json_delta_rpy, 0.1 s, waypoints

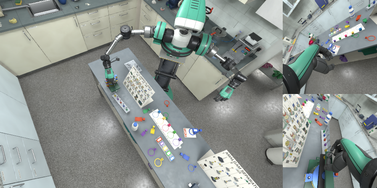R 497 -488 171, -3 13 -99, 87 49 4, 16, tips 17 25 106, 17 68 108, 6 43 73, -10 41 63, -22 40 57. L 467 401 321, 0 0 -100, -92 39 0, 18, tips 15 -31 124, 23 -64 125, 6 -63 125, -10 -40 66, -22 -39 59. Base. Camera 1100 -163 1214, -46 -3 -88, -27 96 10

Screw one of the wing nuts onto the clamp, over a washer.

{"right": {"position": {"x": 0.0, "y": 0.0, "z": 14.9}, "rotation": {"roll": 0.5, "pitch": 0.1, "yaw": 0.5}, "thumb": {"thumb_x": 0.1, "thumb_y": -0.1, "thumb_z": 0.0}, "index": {"index_x": 0.0, "index_y": 0.1, "index_z": 0.0}, "middle": {"middle_x": 0.0, "middle_y": 0.0, "middle_z": 0.6}, "ring": {"ring_x": 0.0, "ring_y": 0.0, "ring_z": 2.0}, "little": {"little_x": 0.7, "little_y": -1.0, "little_z": 2.4}}, "left": {"position": {"x": -0.9, "y": -0.1, "z": 0.0}, "rotation": {"roll": 0.1, "pitch": 0.0, "yaw": -0.3}, "thumb": {"thumb_x": 0.0, "thumb_y": 1.6, "thumb_z": 0.0}, "index": {"index_x": 1.3, "index_y": -0.7, "index_z": 0.0}, "middle": {"middle_x": 0.0, "middle_y": 0.1, "middle_z": 0.0}, "ring": {"ring_x": 0.0, "ring_y": 0.9, "ring_z": -0.4}, "little": {"little_x": 0.5, "little_y": -0.3, "little_z": 0.1}}, "base": {"forward": -0.6, "left": -0.4, "turn_left": 0.0}}
